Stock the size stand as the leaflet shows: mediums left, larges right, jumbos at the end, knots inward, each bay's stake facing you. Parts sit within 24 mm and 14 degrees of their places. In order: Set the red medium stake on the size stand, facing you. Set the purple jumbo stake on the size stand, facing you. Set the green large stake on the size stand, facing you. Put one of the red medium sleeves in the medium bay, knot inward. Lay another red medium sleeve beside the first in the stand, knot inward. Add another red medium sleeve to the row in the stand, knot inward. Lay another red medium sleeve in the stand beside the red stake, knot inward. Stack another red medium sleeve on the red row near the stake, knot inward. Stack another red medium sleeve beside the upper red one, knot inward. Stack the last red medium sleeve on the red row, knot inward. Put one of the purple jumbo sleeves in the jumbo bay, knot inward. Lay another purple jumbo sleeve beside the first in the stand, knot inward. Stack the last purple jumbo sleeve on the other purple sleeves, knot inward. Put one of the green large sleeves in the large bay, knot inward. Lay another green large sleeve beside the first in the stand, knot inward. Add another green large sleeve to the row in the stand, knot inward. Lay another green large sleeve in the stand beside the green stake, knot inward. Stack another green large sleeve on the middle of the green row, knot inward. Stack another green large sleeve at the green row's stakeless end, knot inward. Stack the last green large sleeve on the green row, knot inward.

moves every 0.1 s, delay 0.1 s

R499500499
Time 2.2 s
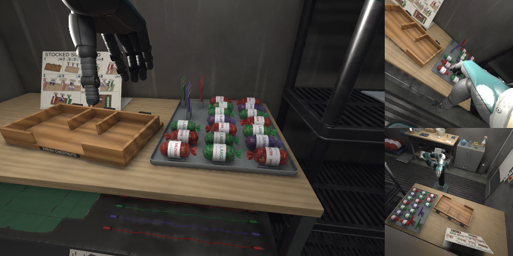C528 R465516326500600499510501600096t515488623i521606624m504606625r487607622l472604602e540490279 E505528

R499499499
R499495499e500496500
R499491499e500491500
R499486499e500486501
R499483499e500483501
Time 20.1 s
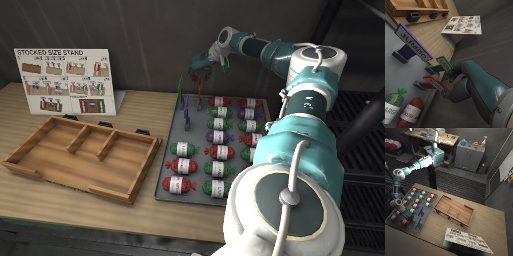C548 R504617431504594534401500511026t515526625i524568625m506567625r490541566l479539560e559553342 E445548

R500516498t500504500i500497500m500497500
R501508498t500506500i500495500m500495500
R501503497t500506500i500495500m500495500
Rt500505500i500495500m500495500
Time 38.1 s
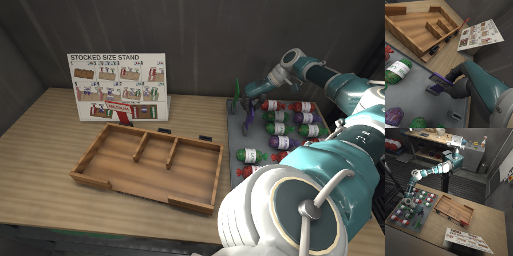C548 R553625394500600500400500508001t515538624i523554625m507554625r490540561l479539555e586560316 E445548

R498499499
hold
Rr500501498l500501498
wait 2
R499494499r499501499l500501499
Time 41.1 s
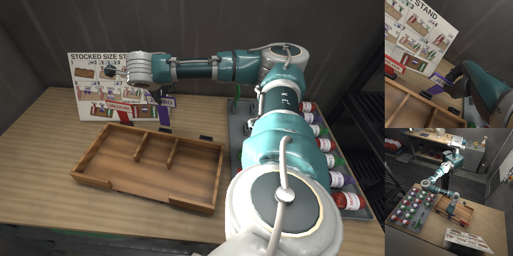C548 R467606385501600506522494597001t516538624i524554625m507554625r490543556l478541551e544555349 E445548

hold
hold
hold
R499502497499500500500
R499504495499501500500
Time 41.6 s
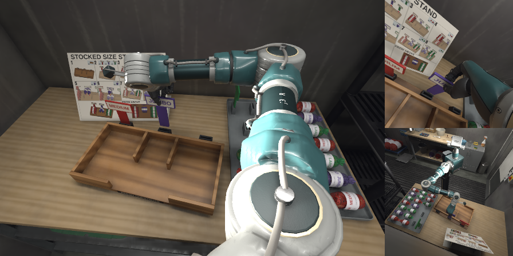C548 R466607385501600505522494597001t516538624i524554625m507554625r490543556l478541551e543555349 E445548

R499505494
R499504495500501501500
R500503496
hold
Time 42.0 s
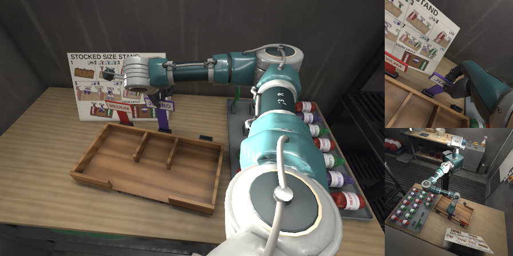C548 R466609384501600505523495597001t516538624i524554625m507554625r490543556l478541551e543556349 E445548

hold
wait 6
R501500499499500500500
R502502500
R502504500499500501500
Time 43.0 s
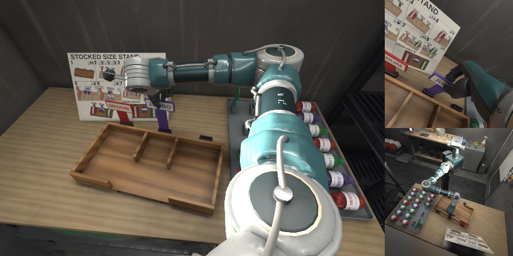C548 R466609384500600504523496597001t516538624i524554625m507554625r490543556l478541551e543556349 E445548

R501506499
R500506498
R500506498
Ri498491497m498489495
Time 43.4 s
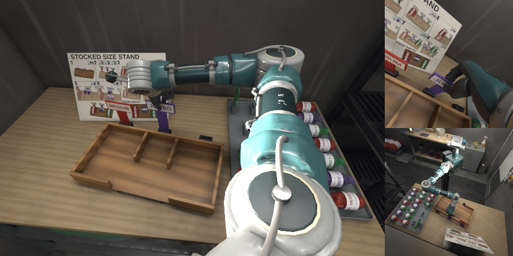C548 R466612384500600503523497597001t516538624i524554625m507554625r490543556l478541551e544556349 E445548

hold
hold
Rm500491495
hold
hold
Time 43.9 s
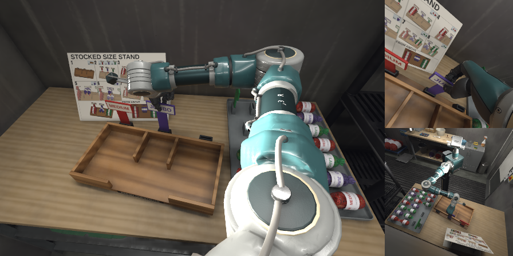C548 R466613384500600503523497597001t516538624i524554626m506554625r490543556l478541551e544556349 E445548

R500503498
R500507498
R500512499
R500513499
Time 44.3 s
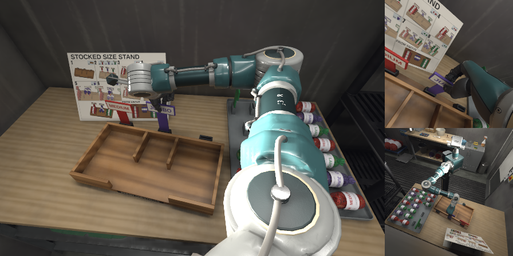C548 R466615384500600503524497597001t516538624i524554626m506554625r490543556l478541551e543557349 E445548

R500513498
R501510498t502515494i498493497m499493496
R501506499t501505498i499497499m500497499
R501503499t500499500i500501500m500501500
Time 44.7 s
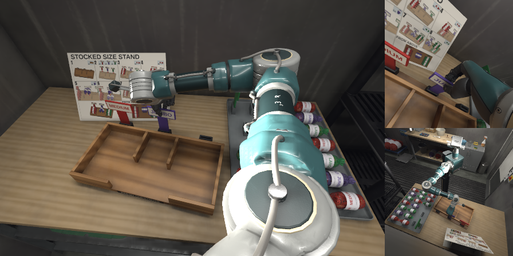C548 R466620384500600503523497597001t516538624i524554626m506554625r490543556l478541551e543558349 E445548

Rt500499500i500502500
R500500498t500499500i500502500m500502500
Rt500498500i500502500m500502500
Rt500495500i500507500m500506500r500499501l500499501
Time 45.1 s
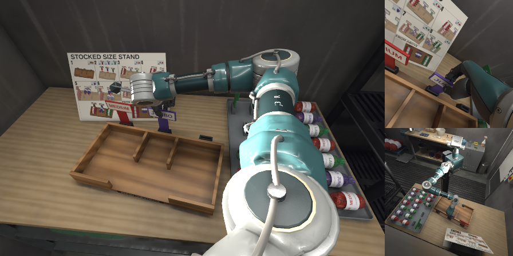C548 R466620384500600503524497597006t515536624i524557626m506556625r490543556l478541551e543558349 E445548

Rt500490500i500511500m500511500r500499502l501498503
Rt500492500r500498506l501499505
Rr500499504l501499504
Rr500497504
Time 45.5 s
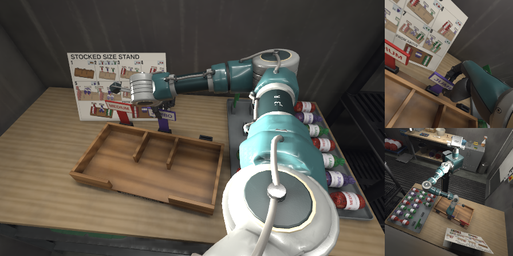C548 R466620384500600503524497597025t515527624i524567626m506567625r490541560l479540554e543558349 E445548

Rr500498503l500500503
Rr500499503
R500495499l500500503
R500489499r500501502
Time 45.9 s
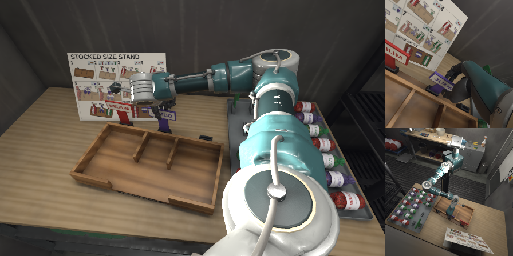C548 R466620384500600503524497597027t515526624i524568626m506567625r490539564l478539558e543558349 E445548

R503480500500497499500
R507473503500494499500
R513466509499489498500
R519463516499484496500
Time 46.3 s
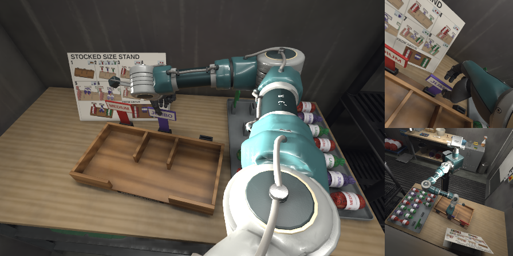C548 R468612385500600503518497598027t515526624i524568626m506567625r490540565l478539559e548556347 E445548

R527466523499477495500
R533473529500471494500
R537481532500468493500
R538487533501467493500
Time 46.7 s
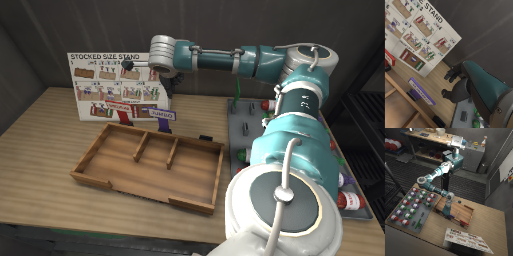C548 R479600395507600504484498599027t515526624i524568626m506567625r490540565l478539559e562552340 E445548

R538493532502466493500
R538498532503465493500
R538503531504466493500e516500489
R538506531504467494500e511501492
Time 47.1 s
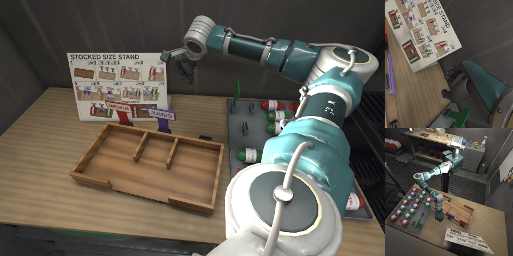C548 R495597409513599511440499580027t515526624i524568626m506567625r490540565l478539559e570550334 E445548

R536509530504468495500e504502498
R535512529505469496500e499502501
R534516527505469497500
R534519526505470497500
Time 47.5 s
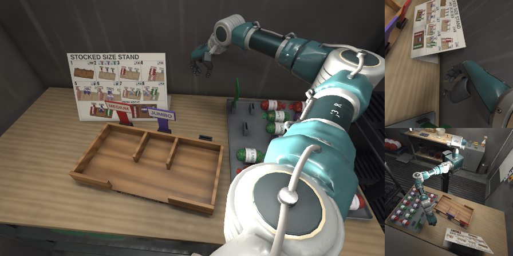C548 R509602423512597523412499548027t515526624i524568626m506567625r490540565l478539559e570551334 E445548

R530520524506472498500
R524518519505477498500
R517514513504484499500
R509509506502491500500
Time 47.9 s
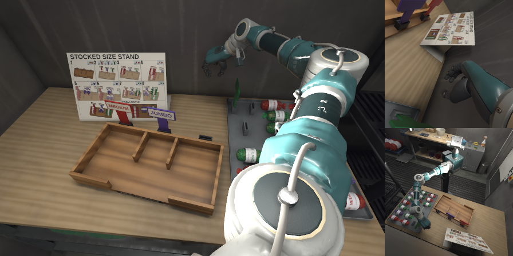C548 R521609433505595532401500515027t515526624i524568626m506567625r490540565l478539559e563552339 E445548

R504505501502496500500
hold
hold
R500499498
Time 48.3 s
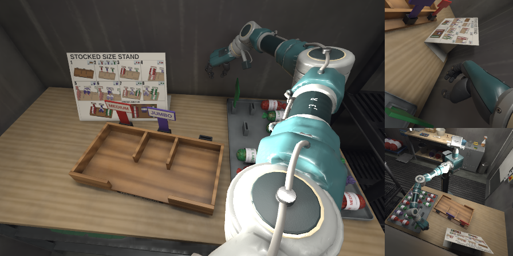C548 R522612435503594535400500509027t515526624i524568626m506567625r490540565l478539559e562553339 E445548

hold
hold
hold
hold
R500499496500499500500
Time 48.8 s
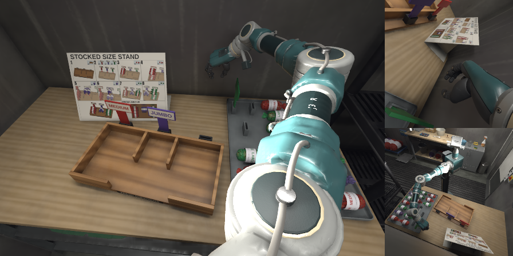C548 R522612435503594535400500509027t515526624i524568626m506567625r490540565l478539559e562553340 E445548

hold
hold
hold
B496498500
B486494500
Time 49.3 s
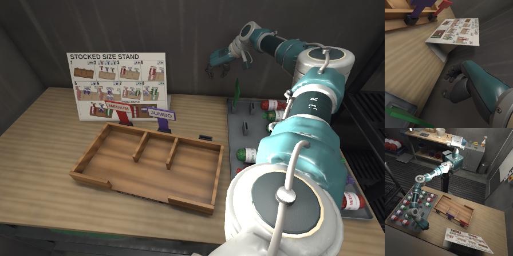C548 R523612434503594534400500508027t515526624i524568626m506567625r490540565l478539559e563553339 E445548

B471487501
R503498497 B459481501
B454479501
B459482500
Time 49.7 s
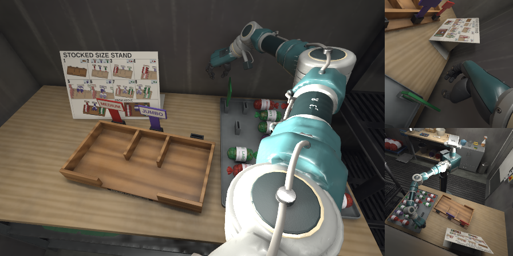C548 R523612434503594534400500509027t515526624i524568626m506567625r490540565l478539559e563553339 E445548

B472488500
hold
hold
hold
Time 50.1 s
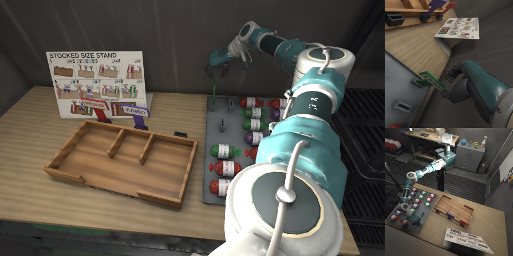C548 R521612434502594535400499508027t515526624i524568626m506567625r490540565l478539559e561553340 E445548

hold
hold
hold
hold
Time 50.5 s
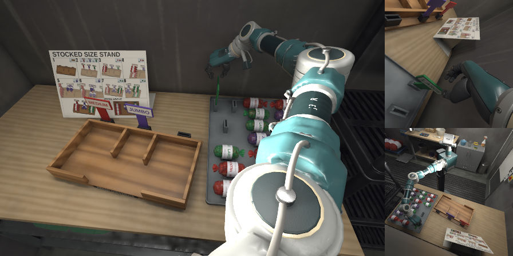C548 R523612434503594534400500508027t515526624i524568626m506567625r490540565l478539559e562553339 E445548

hold
hold
hold
R500504495
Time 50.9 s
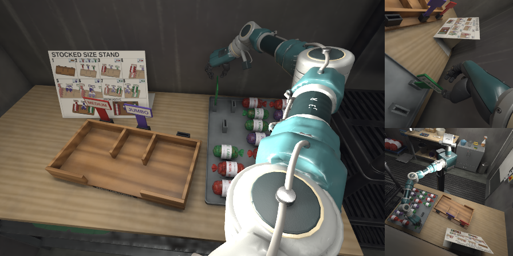C548 R522612434503594534400500508027t515526624i524568626m506567625r490540565l478539559e562553339 E445548

R501511493500499500500
R501518493
R501521495
R500520496
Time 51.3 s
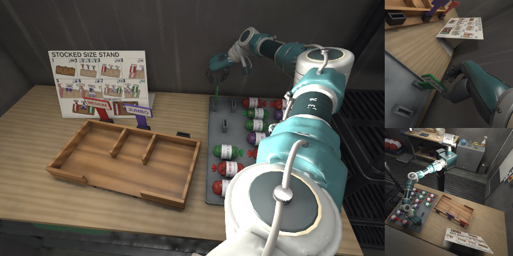C548 R522619433502594534400500508027t515526624i524568626m506567625r490540565l478539559e562553339 E445548

R500514497t500503500i500495500m500497500
R499507497t500505500i500493500m500495500
R500503497i500493499m500495500
Rt500504500i500493499m500494500
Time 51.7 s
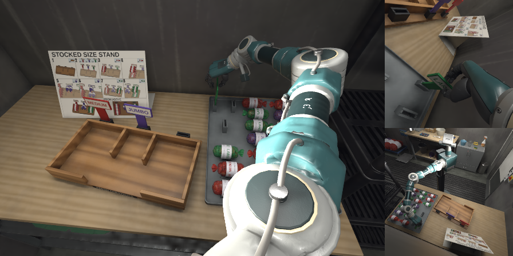C548 R522623432503594534400500508017t515530624i524561626m506563626r490540565l478539559e562554340 E445548

R500499498t500504500i500494500m500495500
Rt500504500m500494500
Rt499504500i500495500m500494500
Rt499504500i500494500m500494500
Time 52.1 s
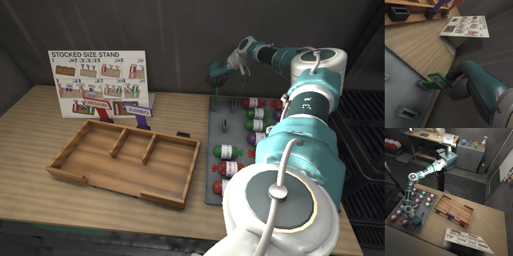C548 R522623433502594534400500508006t515535624i524555626m506556626r490540565l478539559e561554340 E445548

Rt500505500m500495500
Rt501505498i499497498m500498498
Rt502513495i497494496m500495496r500501498l501500498
Rt502521492i497491495m499492495r500500497
